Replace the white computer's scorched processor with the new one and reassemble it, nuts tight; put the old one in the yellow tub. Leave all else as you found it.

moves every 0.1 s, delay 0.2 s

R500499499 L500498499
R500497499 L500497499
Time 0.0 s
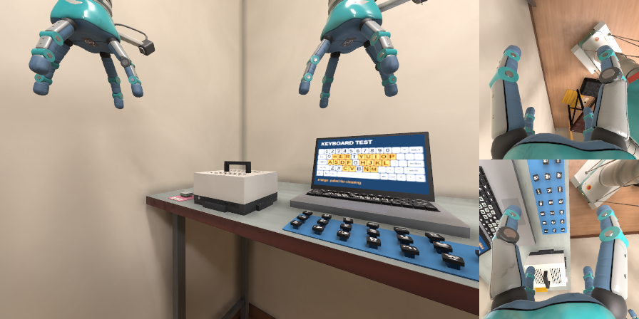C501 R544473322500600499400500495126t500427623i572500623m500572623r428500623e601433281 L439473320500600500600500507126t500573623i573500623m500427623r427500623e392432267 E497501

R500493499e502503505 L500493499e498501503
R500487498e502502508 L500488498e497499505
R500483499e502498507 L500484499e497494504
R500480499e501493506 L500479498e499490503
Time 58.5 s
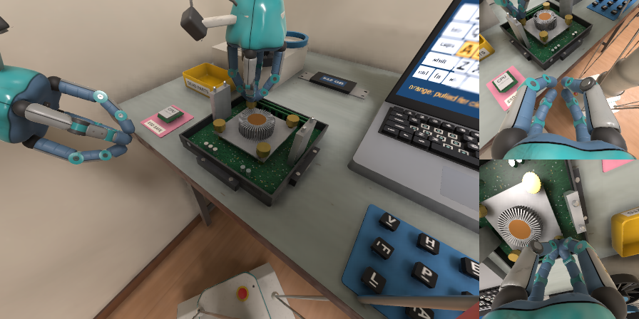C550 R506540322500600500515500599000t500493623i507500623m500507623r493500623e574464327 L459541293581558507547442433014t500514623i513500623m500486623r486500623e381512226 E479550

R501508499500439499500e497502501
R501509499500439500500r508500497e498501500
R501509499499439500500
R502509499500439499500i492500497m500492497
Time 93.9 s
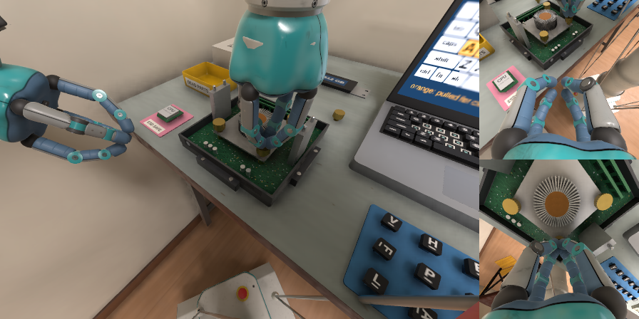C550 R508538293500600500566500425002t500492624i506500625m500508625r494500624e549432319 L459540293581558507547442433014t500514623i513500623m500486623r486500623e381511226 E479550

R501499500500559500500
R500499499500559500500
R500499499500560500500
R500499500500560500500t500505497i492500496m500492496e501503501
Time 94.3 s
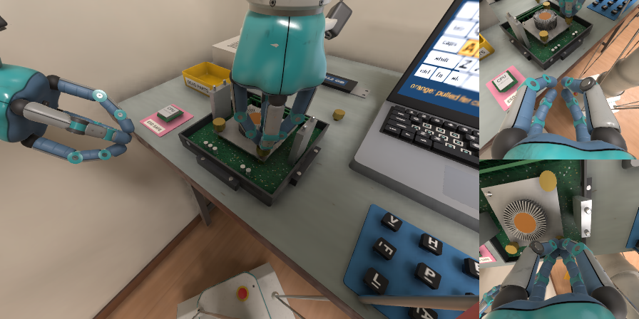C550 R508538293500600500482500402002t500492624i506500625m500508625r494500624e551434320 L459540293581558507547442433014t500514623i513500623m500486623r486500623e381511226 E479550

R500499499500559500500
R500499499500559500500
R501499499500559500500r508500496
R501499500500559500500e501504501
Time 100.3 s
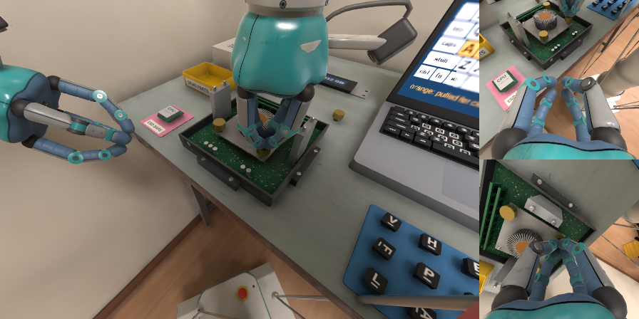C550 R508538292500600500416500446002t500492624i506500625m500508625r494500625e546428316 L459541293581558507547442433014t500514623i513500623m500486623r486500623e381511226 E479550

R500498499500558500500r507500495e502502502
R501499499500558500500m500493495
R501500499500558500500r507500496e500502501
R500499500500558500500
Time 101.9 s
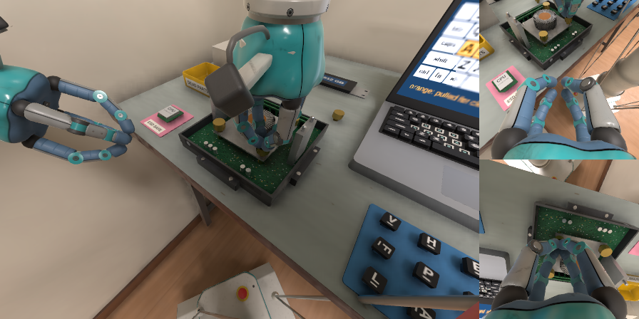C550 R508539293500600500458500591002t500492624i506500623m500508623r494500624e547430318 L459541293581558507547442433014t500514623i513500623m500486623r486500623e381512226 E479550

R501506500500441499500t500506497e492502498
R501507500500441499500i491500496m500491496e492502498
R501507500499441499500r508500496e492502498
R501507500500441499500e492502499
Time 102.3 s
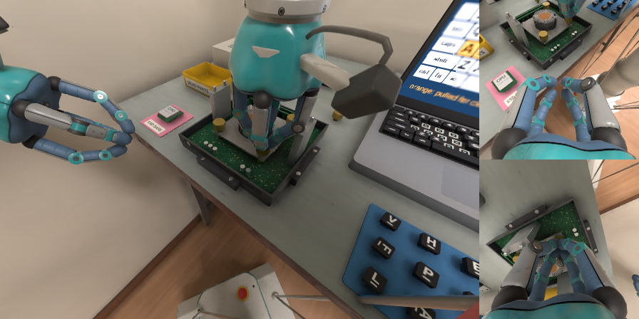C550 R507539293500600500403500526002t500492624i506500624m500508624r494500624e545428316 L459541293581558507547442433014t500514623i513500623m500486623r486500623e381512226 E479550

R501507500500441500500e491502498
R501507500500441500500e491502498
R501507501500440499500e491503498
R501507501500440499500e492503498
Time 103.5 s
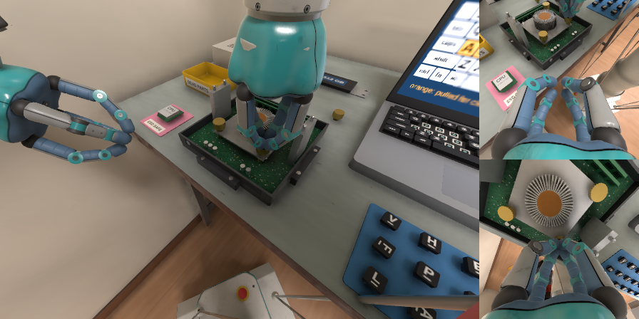C550 R508539292500600500571500429002t500492624i506500624m500508624r494500624e539423311 L459540293581558507547442433014t500514623i513500623m500486623r486500623e381512226 E479550

R500507501500440500500e493504499
R500506501500444500500e494504500
R500502501500465500500t500506498r508500497e497502500
R500499501500490500500
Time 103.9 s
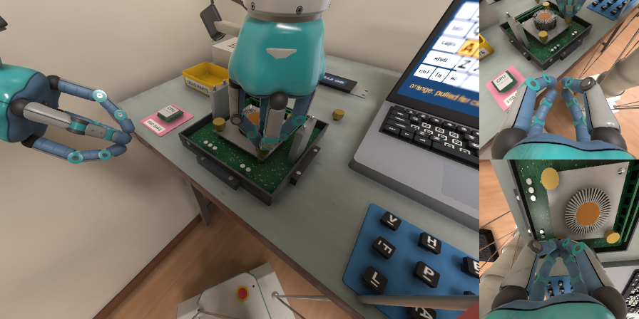C550 R508539293500600500600500508002t500492623i505500624m500507624r494500624e538422310 L459540293581558507547442433014t500514623i513500623m500486623r486500623e381512226 E479550

R500498500500517500500
R500499500500537500500i491500496m500491496e498500499
R500499500500546500500r508500496
R500499500500548500500
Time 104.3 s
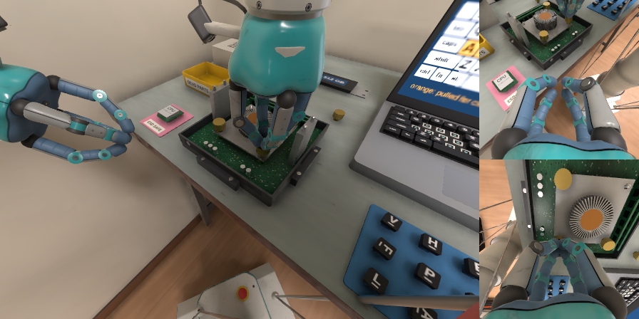C550 R508539292500600500600500508002t500492624i506500624m500508624r494500624e538422310 L459541293581558507547442433014t500514623i513500623m500486623r486500623e381511226 E479550

R500499499500548500500e499500499
R500499499500544500500i492500496m500492496
R500499499501528500500
Rt500505497
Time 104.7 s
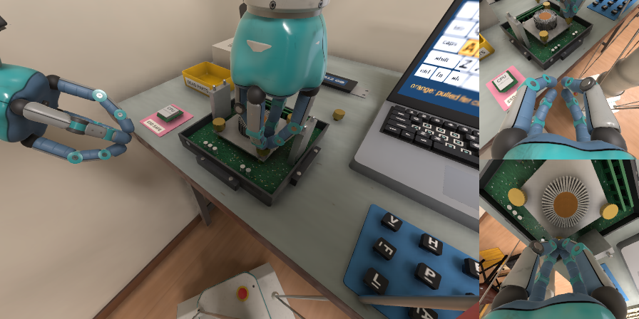C550 R507538292500600500581500441002t500492624i506500625m500508624r494500625e538421309 L459540293581558507547442433014t500514623i513500623m500486623r486500623e381511226 E479550

R501499500500501500500
hold
hold
R500499499i493500496r507500496
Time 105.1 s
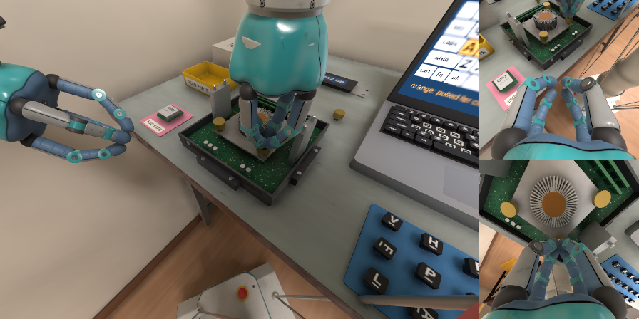C550 R508538293500600500570500428002t500492624i506500625m500508624r494500625e537421309 L459540293581558507547442433014t500514623i513500623m500486623r486500623e381511226 E479550

Rt500501498i498500497m500497497r502500497
Rt500493499i508500499m500507499r492500499
Rt500488499i514500499m500513499r486500499
Rt500489500i514500500r486500500
Ri510500500r490500500
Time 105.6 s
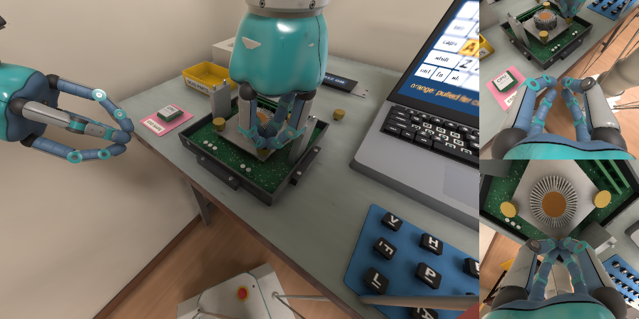C550 R508538293500600500570500428008t500488623i509500623m500511623r491500623e538421309 L459540293581558507547442433014t500514623i513500623m500486623r486500623e381511226 E479550

hold
Rr498500500
R500500499
R500503499i499500500m500499500r501500500
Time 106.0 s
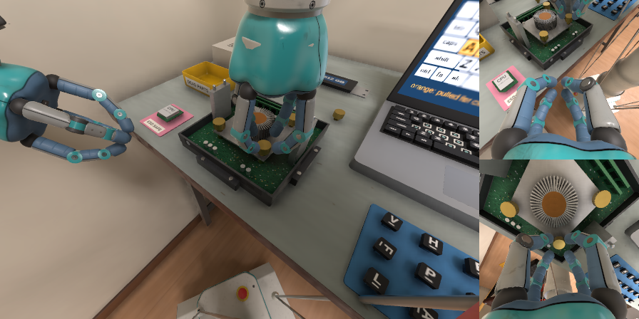C550 R508539293500600500570500429028t500479623i520500623m500521623r479500623e537421309 L459540293581558507547442433014t500514623i513500623m500486623r486500623e381511226 E479550

R501507499t500501500i499500500m500499500e500510507
R501508499e503513510
R500507500e503512508
Re501508504
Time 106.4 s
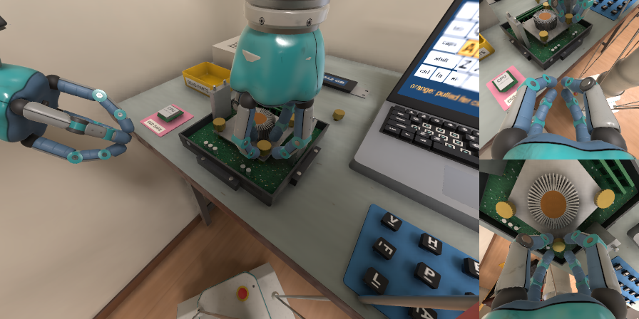C550 R508541292500600500570500429027t500480623i520500623m500520623r480500623e537424310 L459541293581558507547442433014t500514623i513500623m500486623r486500623e381512226 E479550

R500500499
hold
hold
Rt500504500i496500500m500495500r504500500
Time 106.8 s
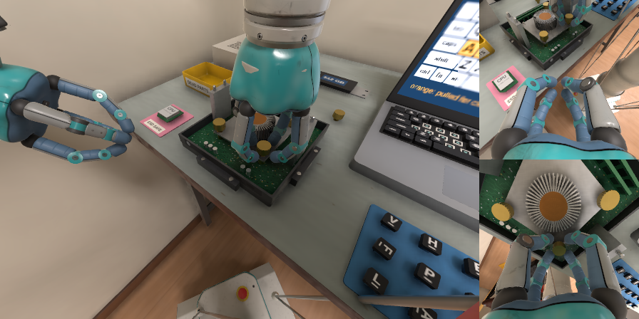C550 R508543292500600500570500428026t500480623i520500623m500520623r480500623e538427313 L459541293581558507547442433014t500514623i513500623m500486623r486500623e381511226 E479550

Rt500505500i495500500r505500500
Rt500505500i495500500m500494500r505500500
Rt500505500i495500500m500494500r505500500
Rt500505500i495500500m500494500r505500500
Rt500500499i494500500m500499500r500500499
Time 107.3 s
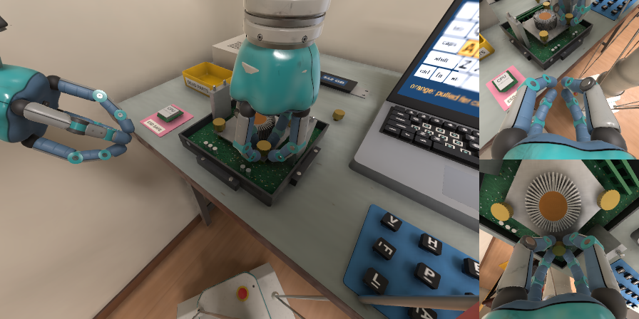C550 R508543292500600500570500428018t500484623i516500623m500516624r484500623e538427313 L459541293581558507547442433014t500514623i513500623m500486623r486500623e381512226 E479550

Rt500505498i494500497m500492496r507500497
Rt500509495i488500493m500486492r513500493
R500499499500499500500
R500498499500493500500
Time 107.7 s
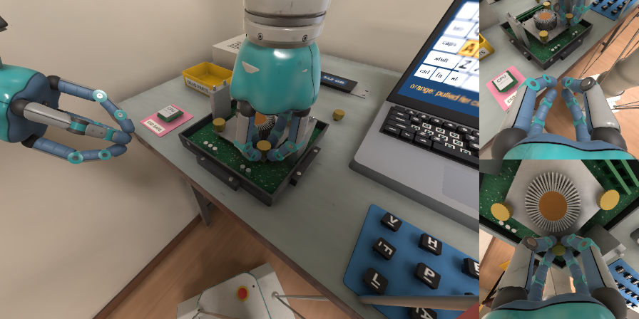C550 R508543292500600500570500429015t500486624i513500624m500514624r485500623e538427313 L459541293581558507547442433014t500514623i513500623m500486623r486500623e381511226 E479550

R500497499500486500500
R500495499500485500500
R500494499500488500500t500509496m500487493r513500494
R500494499500493501500t500510495i487500493m500485492r514500493
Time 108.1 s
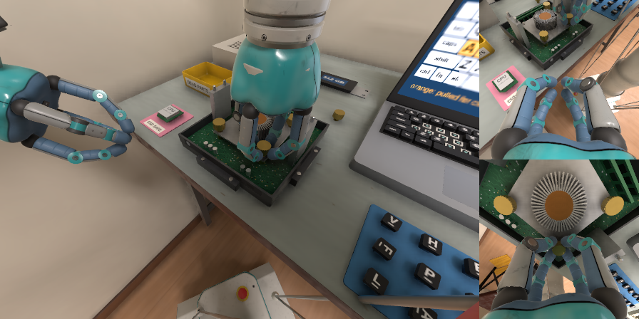C550 R508543292500600500579500439014t500486623i513500623m500514624r486500623e538427312 L459541293581558507547442433014t500514623i513500623m500486623r486500623e381511226 E479550

Rt500511494i486500492m500484491r515500492
R501499500
hold
hold
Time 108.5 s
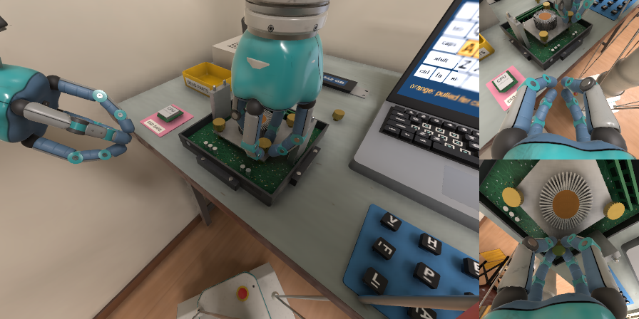C550 R508541292500600500584500446013t500487623i513500623m500513623r486500623e538425312 L459541293581558507547442433014t500514623i513500623m500486623r486500623e381511226 E479550

hold
R500493499
R500486499
R500479499
R500474500500501500500e512480492
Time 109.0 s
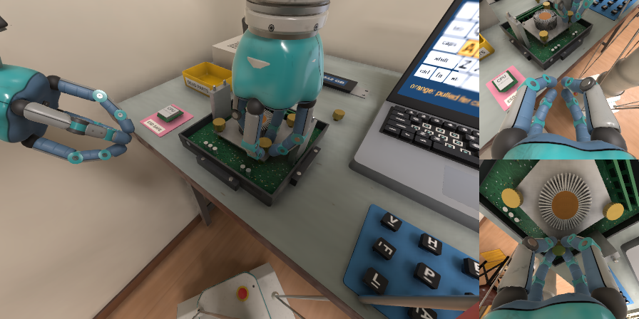C550 R508541292500600500584500446013t500487623i513500623m500513623r486500623e539425312 L459541293581558507547442433014t500514623i513500623m500486623r486500623e381511226 E479550

R497471504500504499500
R493471509500508499500
R486478517500511500500
R480487524500514500500
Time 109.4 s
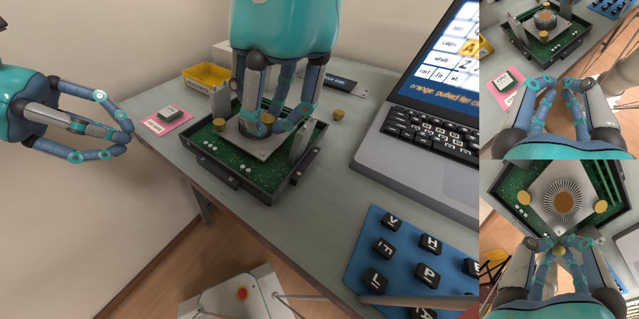C550 R507530293500600500582500443013t500487623i513500623m500513623r486500623e544417309 L459541293581558507547442433014t500514623i513500623m500486623r486500623e381511226 E479550

R474495532500519500500e495510506
R469501537501523500500e487515506
R468505539501525500500e484520507
R468506539500525501500e482523507
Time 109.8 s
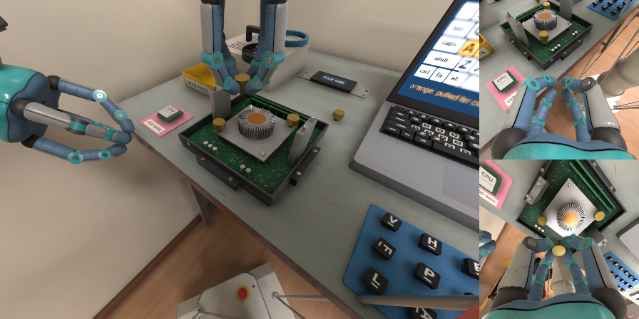C550 R499524304500600499568500427013t500487623i513500623m500513623r486500623e547418311 L459541293581558507547442433014t500514623i513500623m500486623r486500623e381512226 E479550

R469507539500524501500e480524506
R470510537501523500500e478528505
R474516531501520500500e479530504
R480522523501515501500t500511494i485499492m499483491r516499492e481530503
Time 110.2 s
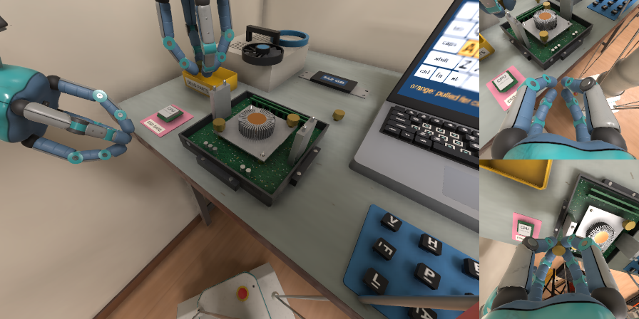C550 R485528321500600499536499407013t500487623i513500623m500513623r486500623e540428314 L459541293581558507547442433014t500514623i513500623m500486623r486500623e381511226 E479550

R489528514501511501500e484529503
R495531507501507500500e489526502
R498528502500503500500e491522501
R500523500e492517500
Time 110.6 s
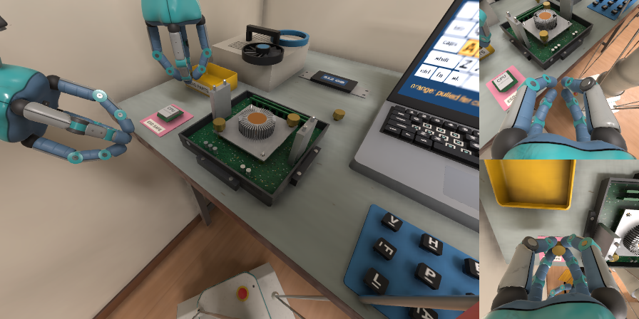C550 R476538332500600500512500401013t500487623i513500623m500513623r486500623e532441315 L459541293581558507547442433014t500514623i513500623m500486623r486500623e381511226 E479550

R500517499e496512500
R501512499
R500505499501500501500
hold
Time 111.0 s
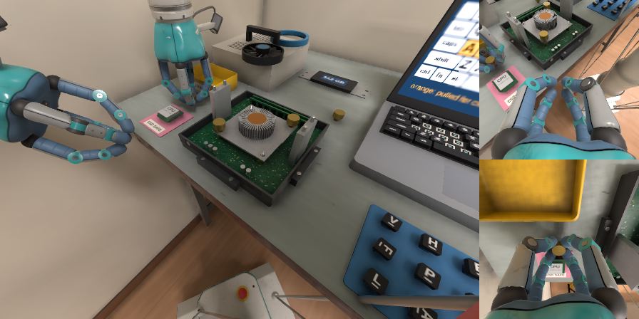C550 R476549333501600499509499400013t500487623i513500623m500513623r486500623e528449316 L459541293581558507547442433014t500514623i513500623m500486623r486500623e381511226 E479550

Ri485499491m499483490r516499491
Ri485499491m499483491r516499491
Rt500509496i488499494m499487494r512499494
Rt500503498i496500498m500495498r504500498
Rt500499500i501500500m500501500r499500500
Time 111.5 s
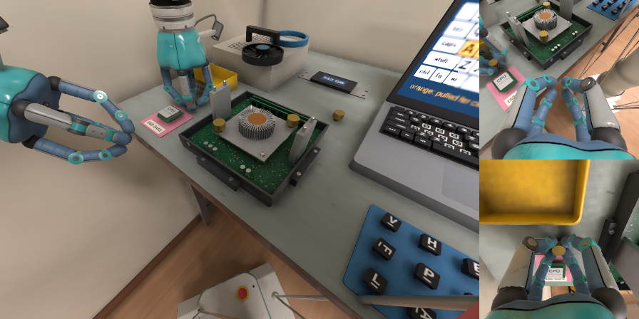C550 R476551333500600500509500400013t500487623i513500623m500513623r486500623e528450316 L459541293581558507547442433014t500514623i513500623m500486623r486500623e381512226 E479550

Rt500498500i502500500m500502500r498500500
Rt500497500i503500500m500503500r497500500
Rt500496500i504500500m500504500r496500500
Rt500495500i505500500m500506500r495500500
hold
Rm500503500r498500500
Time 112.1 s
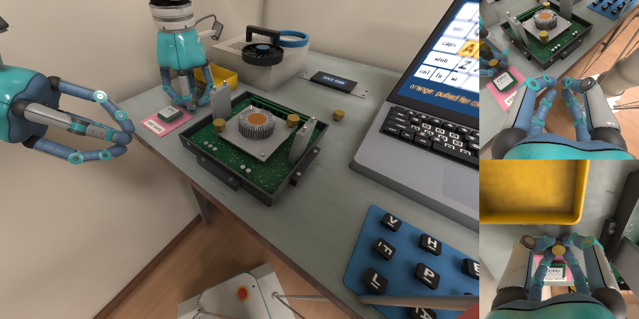C550 R476551333500600500509500400020t500483623i516500623m500517624r483500623e528450316 L459541293581558507547442433014t500514623i513500623m500486623r486500623e381512226 E479550

hold
hold
R501497500
R501494500
R500489499
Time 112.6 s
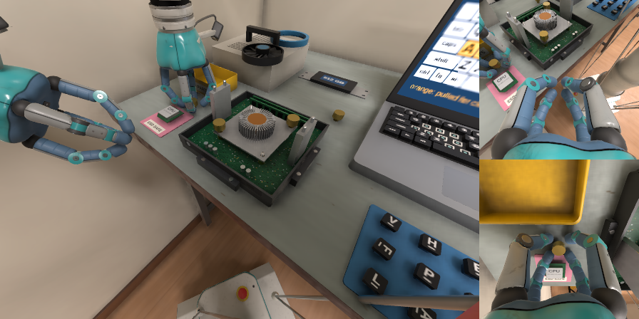C550 R476551333500600500509500400028t500479623i520500623m500521624r480500623e528450316 L459541293581558507547442433014t500514623i513500623m500486623r486500623e381512226 E479550

R500485499500501500500
R501478499500503500500
R502473499500507500500
R505470497500521500500
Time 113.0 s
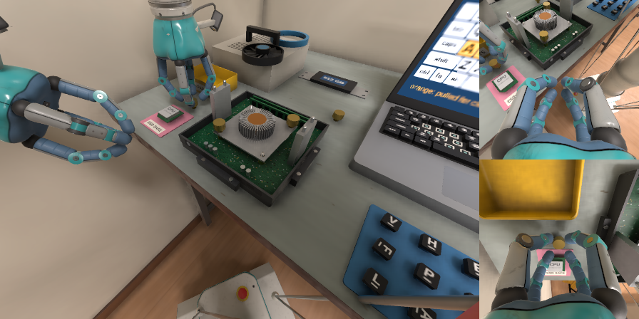C550 R476546333500600500508500400028t500479623i520500623m500521624r480500623e529447316 L459541293581558507547442433014t500514623i513500623m500486623r486500623e381512226 E479550

R510469494500536500500
R515474492500542500500e512473496
R519482490500543499500e514479498
R521488489499544499500e516483499
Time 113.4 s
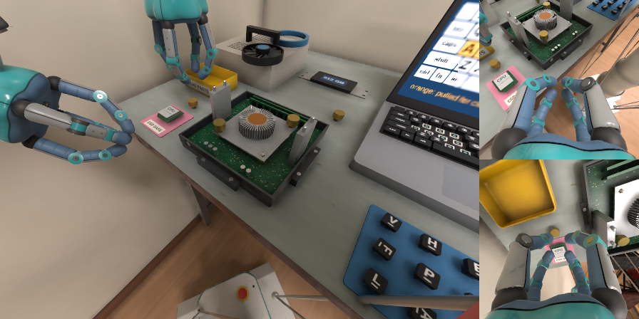C550 R479533331499600500470500405028t500479623i520500623m500521624r480500623e533437314 L459541293581558507547442433014t500514623i513500623m500486623r486500623e381512226 E479550

R520491489500544500500e514484498
R519493489500544500500e513487499
R519495489500545500500e513488499
R519496490500545500500e511488498
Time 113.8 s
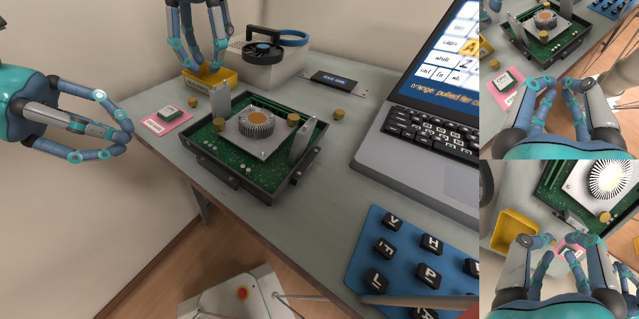C550 R487528327500600500418500443028t500479623i520500623m500521624r480500623e539428313 L459540293581558507547442433014t500514623i513500623m500486623r486500623e381511226 E479550

R519496490500544500500e512489498
R518496490500544500500e514492500
R518496490500544500500e515494501
R518496490500544500500e519496503
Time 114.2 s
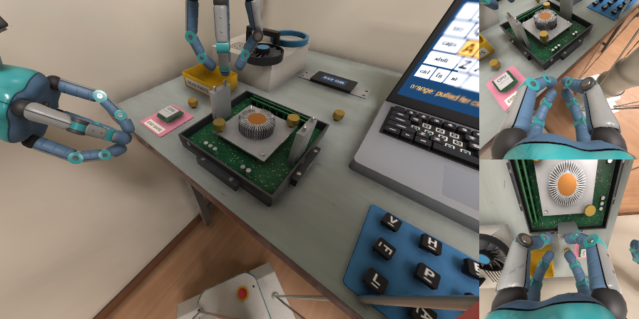C550 R495527322500600500400500506028t500479623i520500623m500521624r480500623e544422313 L459541293581558507547442433014t500514623i513500623m500486623r486500623e381511226 E479550

R519496490500544500500e519497503
R519496490500544500500e517496501
R519496489500545500500e517496500
R519496489500545500500e519497501
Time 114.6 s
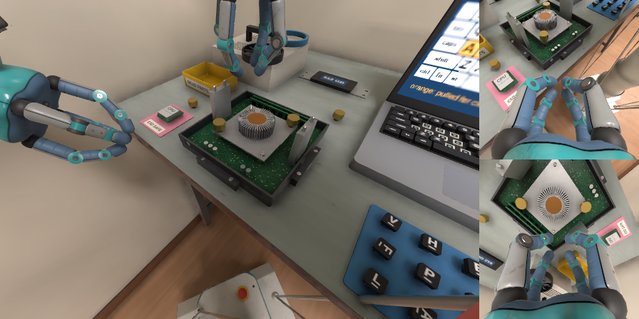C550 R503526318500600500425500566028t500479623i520500623m500521624r480500623e552420313 L459541293581558507547442433014t500514623i513500623m500486623r486500623e381512226 E479550

R520497489500544500500e522501504
R522499488500544500500e524504505
R522502488500544500500e522505504
R521508488500542500500e519509505
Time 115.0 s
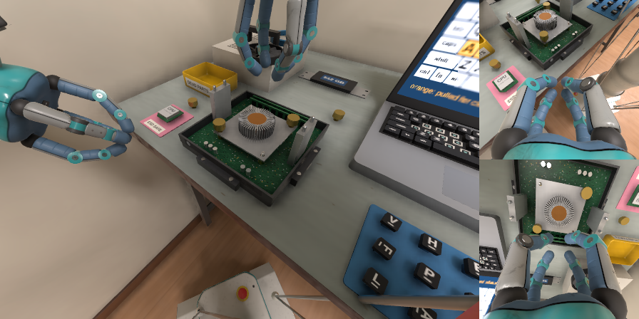C550 R512525314500600500483500598028t500479623i520500623m500521624r480500623e560419314 L459541293581558507547442433014t500514623i513500623m500486623r486500623e381512226 E479550

R518514489500539500500e517515509
R512516493500531500500e506514508
R506515497500522500500e497509505
R502509498500511500500e495505503
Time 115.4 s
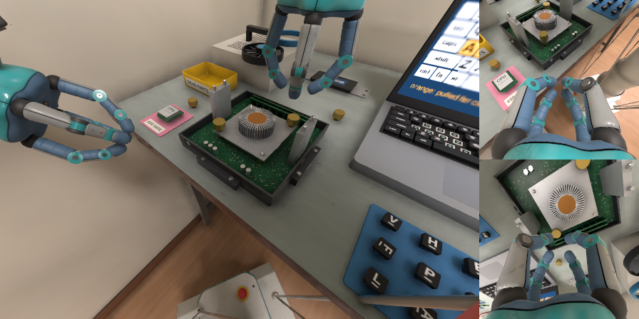C550 R521531309500600500546500589028t500479623i520500623m500521624r480500623e569425317 L459540293581558507547442433014t500514623i513500623m500486623r486500623e380511226 E479550

Re498501501
hold
hold
hold
